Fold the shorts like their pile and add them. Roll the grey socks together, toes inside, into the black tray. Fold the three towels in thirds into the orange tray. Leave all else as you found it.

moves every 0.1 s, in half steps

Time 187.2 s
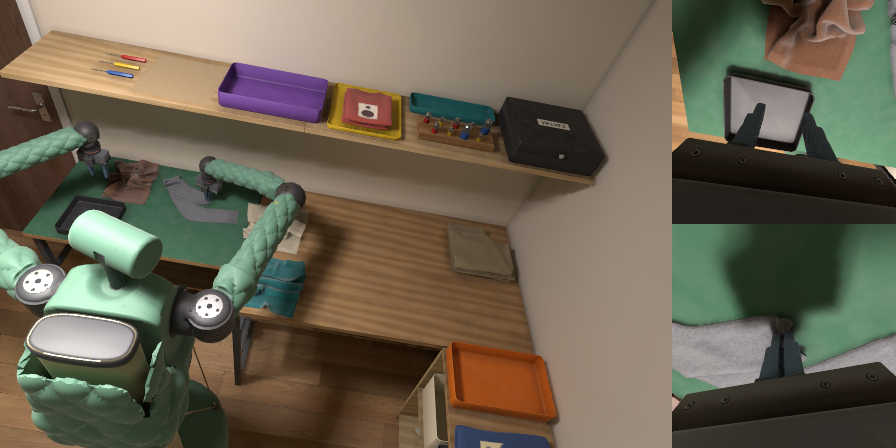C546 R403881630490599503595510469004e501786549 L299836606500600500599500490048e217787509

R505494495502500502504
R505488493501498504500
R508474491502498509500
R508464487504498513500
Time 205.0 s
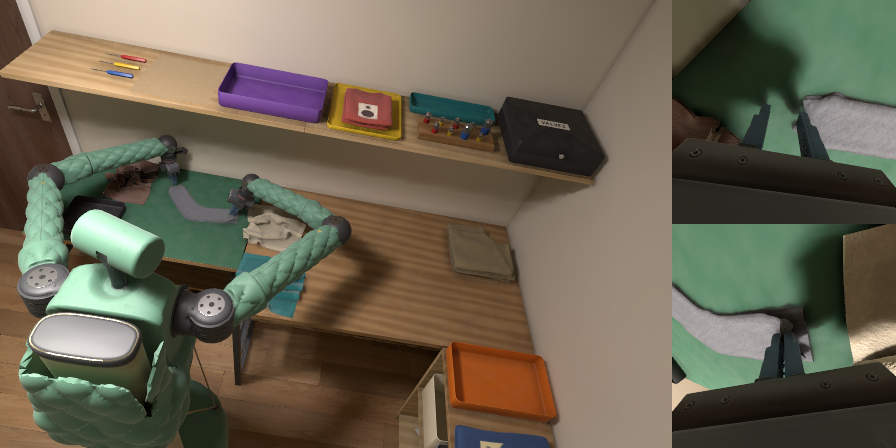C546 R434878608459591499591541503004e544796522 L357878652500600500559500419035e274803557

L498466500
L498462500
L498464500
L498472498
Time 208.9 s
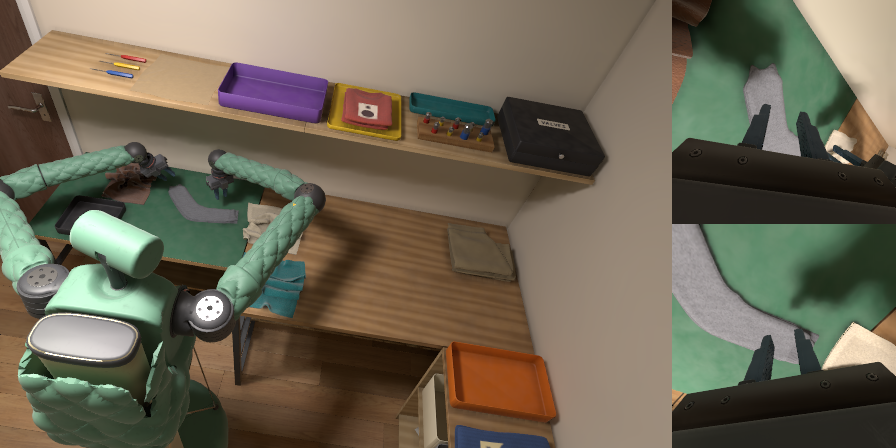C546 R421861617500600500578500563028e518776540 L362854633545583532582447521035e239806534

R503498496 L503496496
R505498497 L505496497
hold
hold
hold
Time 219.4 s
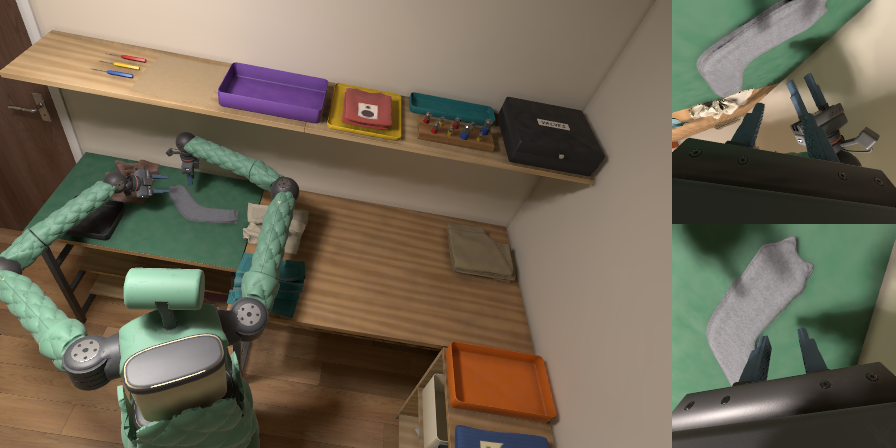C546 R383861638501600497491503600036e494805578 L365847613575540552474445579050e255850481

R464512509498474500500 L504496478483490470500
R466516510498474500500 L504494478484492468500
R466516510498474500500 L504496478484492468500
R466518510498474500500e437522509 L504498478481492470500
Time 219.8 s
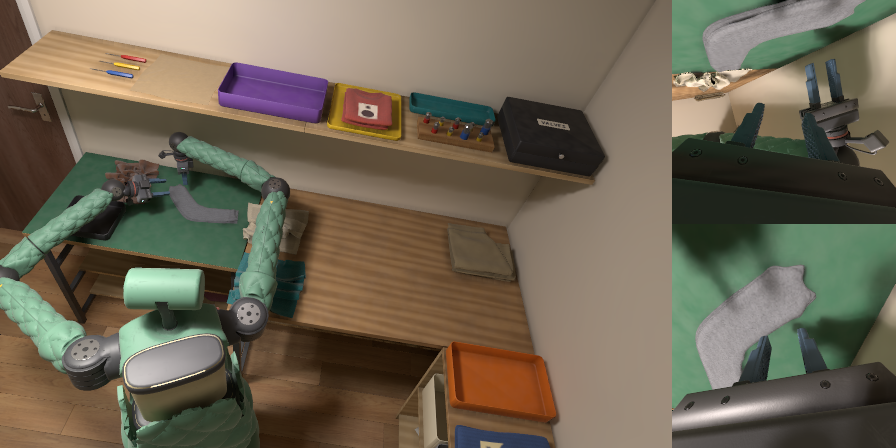C546 R375865640502600495471505596036e484809579 L366847609580529553458463583050e253856477

R464520507496474499500e431520507 L504500478481492470500
R466520508496476499500 L504500478484492468500
R466522508498476500500 L504500480485494471500e499540486
R470520507498478500500 L503500482485494473500
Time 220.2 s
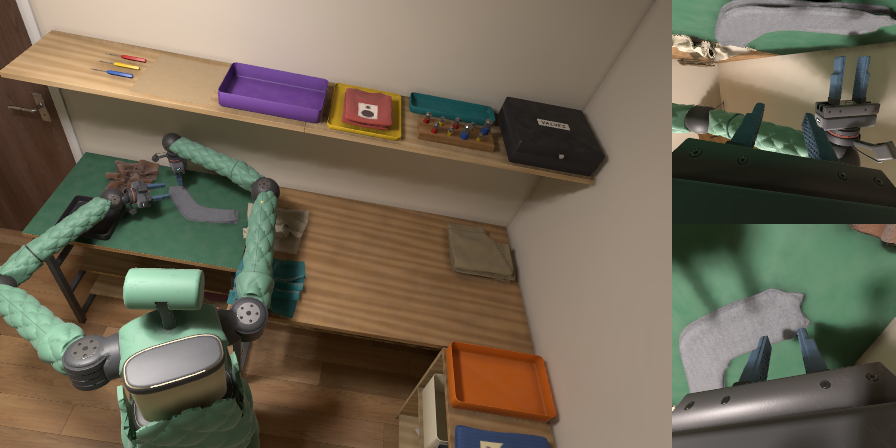C546 R367870642504600493454508588036e474811580 L366847605582517555447486584050e251861473

R475518505498480500500 L505500483486494477500
R483512503500486500500 L504500489491496484500
R492506500500492500500 L503498493496498491500
R498500500500496500500 L503498494499498496500
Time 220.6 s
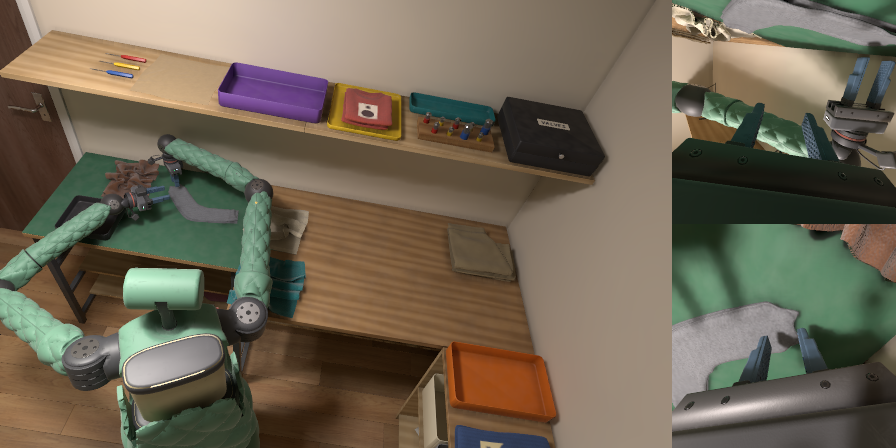C546 R363873644505600492444510582036e469814581 L367848602582511556443499582050e250864470

hold
L502496498
hold
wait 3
L504498501
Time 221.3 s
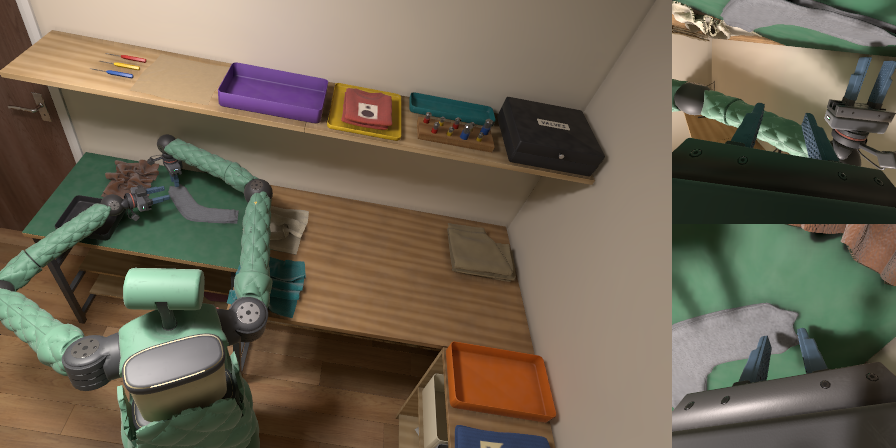C546 R363873644505600492443510582036e468814581 L367848602582510557443500582050e250864470

hold
hold
hold
R500500498
R500506498
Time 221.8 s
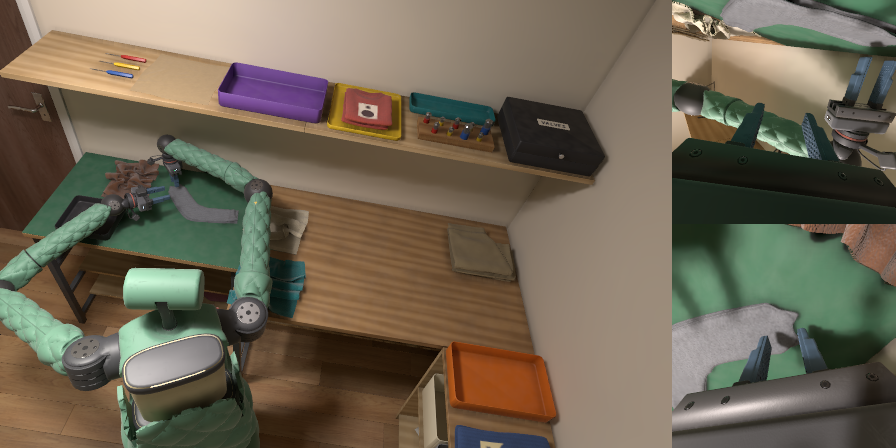C546 R363874644505600492443510582036e468814581 L367848602582510557443500582050e250864470

R500514498
R500520500
R500524500
R500522500
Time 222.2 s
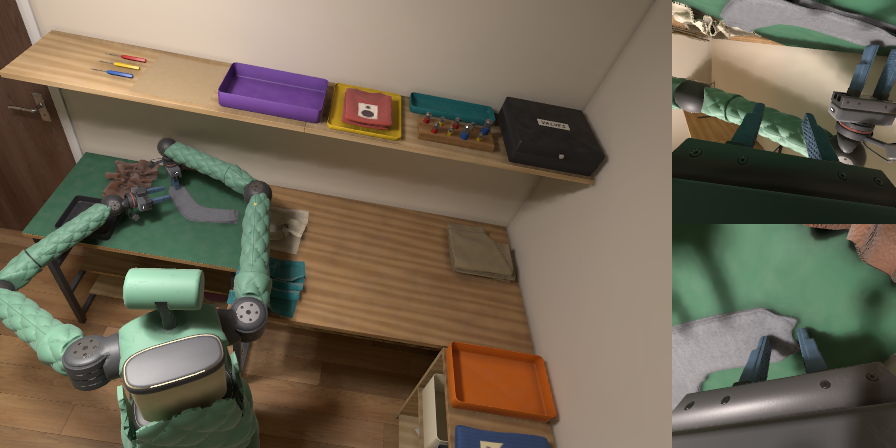C546 R362879644506600492443510582036e468817581 L367848602582510557443500582050e250864470

R502516500
R502508500
hold
hold
hold
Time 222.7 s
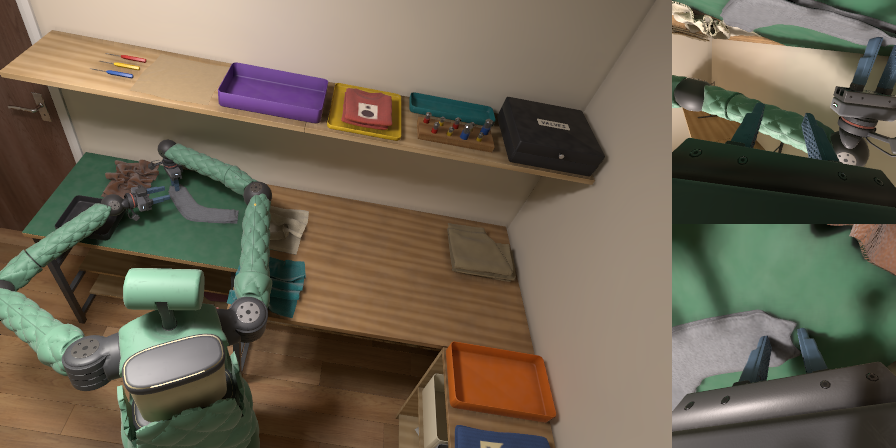C546 R362881644505600492443510582036e468818581 L367848602582510557443500582050e250864470

R505500495498500498492
R508500489494500497500e478506500
R510500488493500495500e476508500
R511500486493500495492
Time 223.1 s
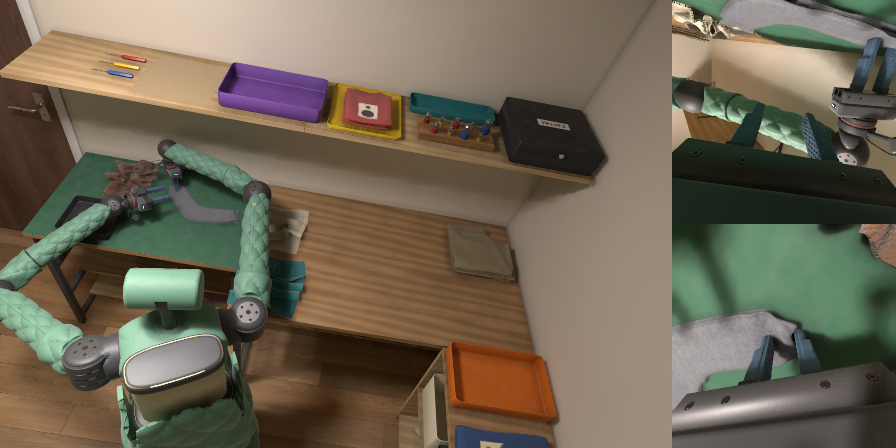C546 R363881643508599489444514582025e467817581 L367848602582510557443500582050e250864470

R508500491496500497492
R505500495498500500492
R502500498498500500492
R502500498500500500493
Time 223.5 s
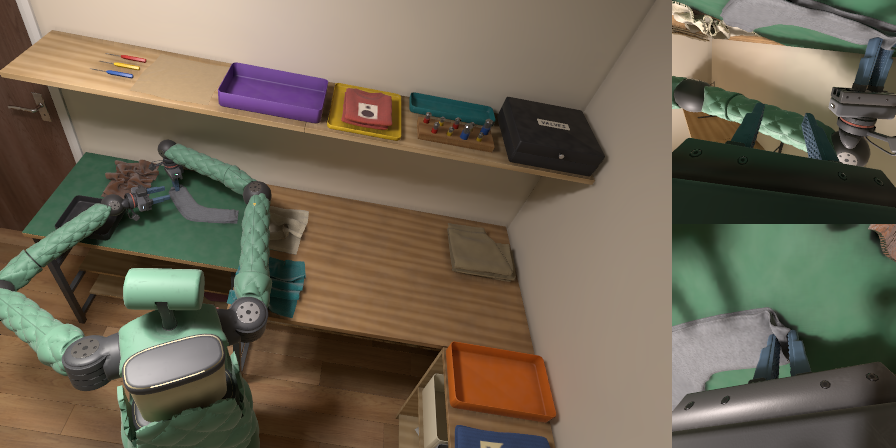C546 R364881642509599487444516581011e467818581 L367848602582510557443500582050e250864470

R500500498500500500495
R500500500500500500496
R500500500502500500497
hold
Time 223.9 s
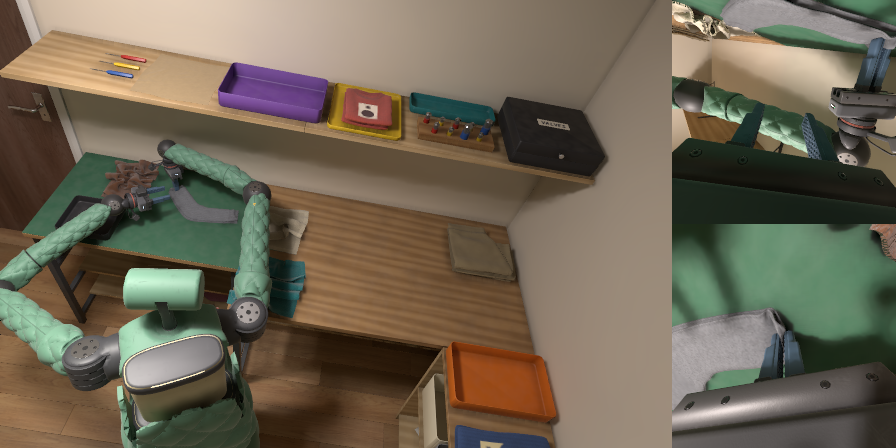C546 R364881642509599487444516581004e467818581 L367848602582510557443500582050e250864470

hold
R502496498502500502497
R503490496504500503500
R503482493507500505500
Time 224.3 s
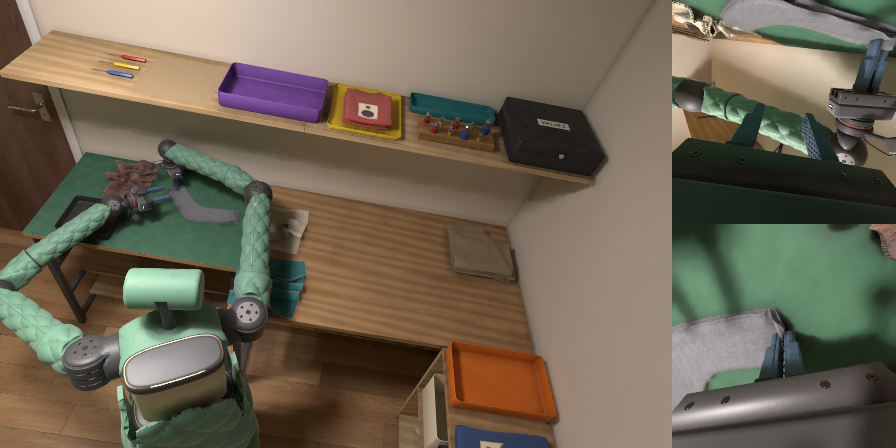C546 R364880641508599489444514582004e468817581 L367848603582510557443500582050e250864470

R507472487509500508500
R511464484509500508500
R514462480507500505500
R515464476507500505500e521486498
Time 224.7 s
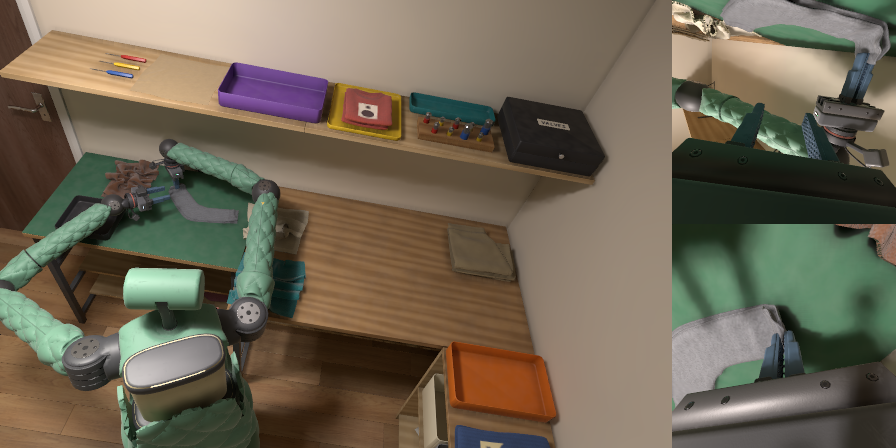C546 R366873638503600495443506582004e476814581 L367848602582510557443500582050e250864470

R517466475507500505500
R517468475506500503500
R516476479504500503500
R511482484504500503500
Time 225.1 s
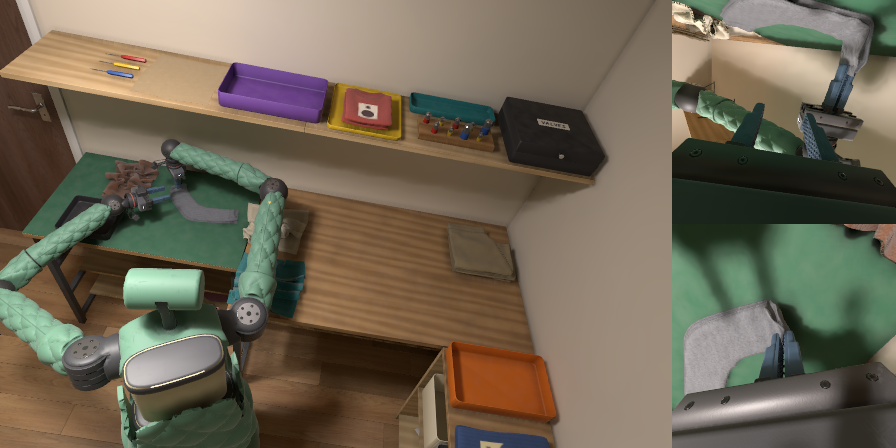C546 R369868633501600499443501582004e484810580 L367848602582510557443500582050e250864470

R510488490
hold
R501496496
hold
hold
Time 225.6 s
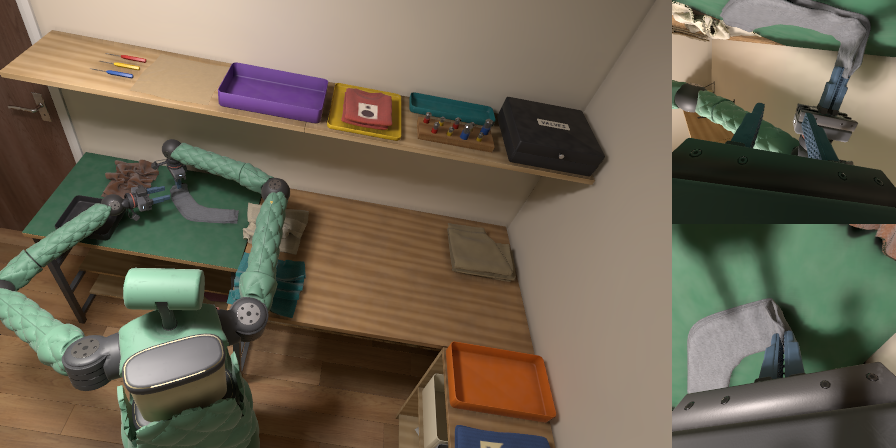C546 R370867632500600500444500583004e486809580 L367848602582510557443500582050e250864470

R503492494
R506488491
R511480486
R516472479
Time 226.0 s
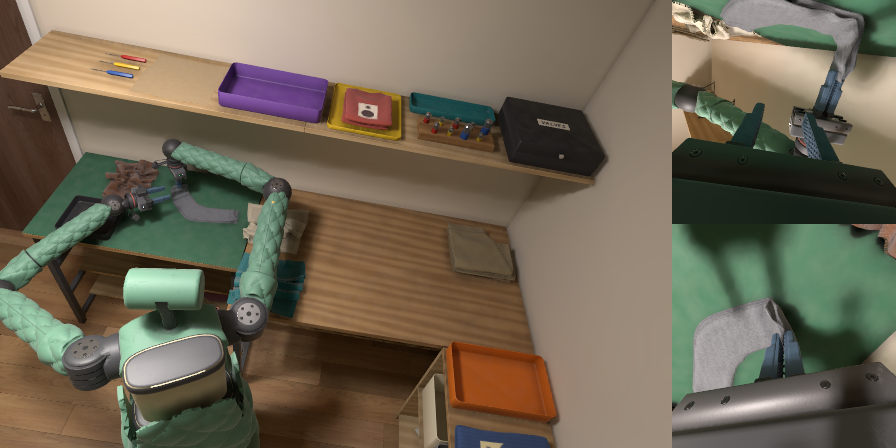C546 R372864630500600500444500583004e487808579 L367848602582510557443500582050e250864470

R520464471e513490496
R522460470e515486495
R522458468e515488495
R522462468e517492495
